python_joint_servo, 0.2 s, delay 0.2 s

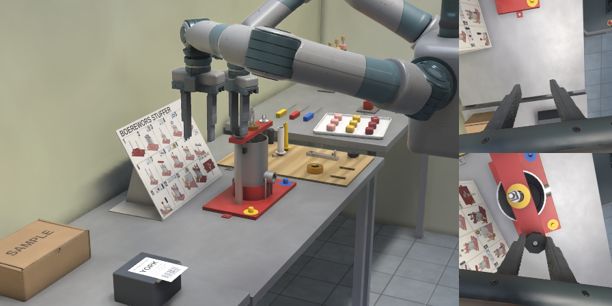R joints 125 -8 -140 80 -35 55 172, 627 68 241, 0 0 -100, -87 49 0, 38. L joints 121 53 -116 99 -72 87 -51, 598 370 314, 0 0 -100, -100 3 0, 57. Torso joints 704. Camera -260 1982 884, 41 -85 -32, -90 -43 0
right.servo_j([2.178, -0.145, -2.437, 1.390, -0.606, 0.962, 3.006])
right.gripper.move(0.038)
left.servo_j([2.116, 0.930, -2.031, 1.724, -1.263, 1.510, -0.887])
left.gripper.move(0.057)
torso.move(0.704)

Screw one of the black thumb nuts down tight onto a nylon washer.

right.servo_j([2.179, -0.146, -2.437, 1.390, -0.604, 0.964, 3.006])
right.gripper.move(0.052)
